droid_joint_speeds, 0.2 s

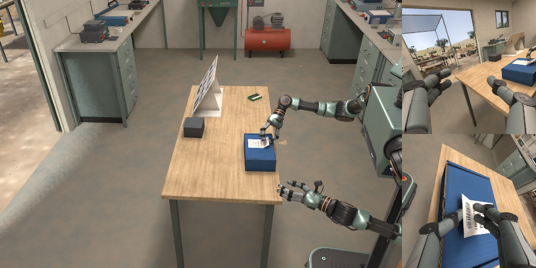R joints 8 45 88 93 -76 -22, 526 -326 899, 33 72 -61, 84 6 53, 14, tips 0 -15 145, 12 15 146, -12 16 147. L joints -34 11 138 68 -23 18, 436 147 1014, 88 -47 0, -45 -85 -27, 65, tips 0 42 145, 12 -40 147, -12 -41 146. Torso joints 700. Base. Camera 535 1187 1955, 19 -81 -56, -98 -20 -4

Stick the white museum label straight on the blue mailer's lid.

[0.50, -0.28, -0.31, -0.50, -0.78, 0.52, 0.66, 0.000, -0.045, -0.005, 0.000, 0.012, 0.000, 0.000, 0.008, 0.000, -0.01, 0.00, 0.00, 0.00, 0.00, -0.01, 0.48, 0.000, 0.000, 0.000, 0.000, 0.000, 0.000, 0.000, 0.000, 0.000, 0.000, 0.000, 0.000, 0.00]
